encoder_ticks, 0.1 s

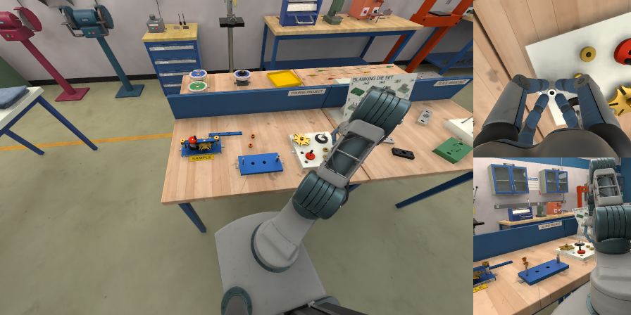R joints 61 -6 36 83 0 61 -75, 404 -513 56, 0 0 -100, 93 36 0, 23, tips 0 -21 157, 21 0 157, 0 21 158, -22 0 157. Torso joints 580. Base. Camera 11 144 683, 58 -15 -80, -25 -97 0
2739,1976,2456,2988,2049,2747,1190,23,0,-21,157,21,0,157,0,21,158,-22,0,157,580,0,0,2048

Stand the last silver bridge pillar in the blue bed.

2740,1976,2456,2988,2049,2747,1190,14,0,-16,157,16,0,157,0,16,158,-18,0,157,580,0,0,2048
